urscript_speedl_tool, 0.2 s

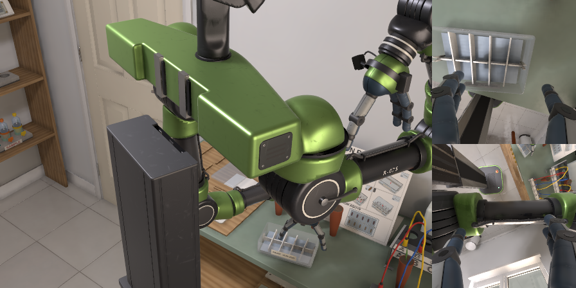R 297 483 802, 0 100 0, 85 0 53, 126, tips 0 -75 146, 12 74 147, -12 74 147. L 292 1193 1265, -2 100 1, 92 2 -40, 126, tips 0 74 145, 12 -73 147, -12 -73 147. Base. Camera 2128, 0 54 84, 100 0 0

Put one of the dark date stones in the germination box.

speedl(in_tool([0.000, 0.000, 0.000, 0.00, 0.00, 0.00]), a=5) # right
rq_move(0) # right
set_thumb([0.000, 0.000, 0.000]) # right
set_index([0.000, 0.000, 0.000]) # right
set_middle([0.000, 0.000, 0.000]) # right
speedl(in_tool([0.004, -0.013, 0.000, 0.00, 0.00, 0.00]), a=5) # left
rq_move(11) # left
set_thumb([0.000, -0.043, 0.002]) # left
set_index([0.000, 0.044, 0.002]) # left
set_middle([0.000, 0.045, 0.002]) # left
set_base([0.000, 0.000, 0.00])
